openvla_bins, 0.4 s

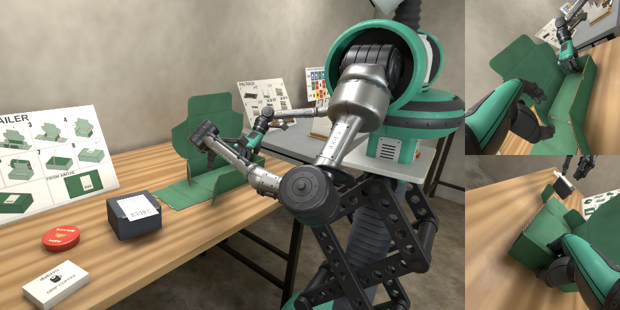R 71 38 1286, -10 94 33, -65 19 -74, 4, tips 16 38 124, 22 57 125, 4 57 125, -13 56 122, -28 56 110. L -68 15 1001, -8 70 70, -5 70 -71, 50, tips 15 -14 124, 24 -79 125, 7 -79 125, -10 -40 66, -22 -39 59. Base. Camera 1308, 6 -93 -36

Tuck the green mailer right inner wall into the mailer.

128 133 130 128 128 128 0 130 135 121 128 123 125 128 125 127 129 125 126 129 127 127 145 137 123 152 79 108 133 128 128 128 128 128 128 128 128 128 128 128 128 128 128 128 128 128 128
